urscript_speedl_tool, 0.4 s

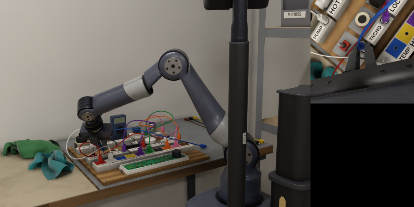R -219 470 1358, 10 82 57, 98 0 -19, 13. Base. Camera 547, -1 22 98, 100 3 0

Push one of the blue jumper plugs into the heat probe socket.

speedl(in_tool([-0.023, 0.001, 0.030, 0.00, 0.00, 0.00]), a=5)
rq_move(255)
set_base([0.000, 0.000, 0.000])
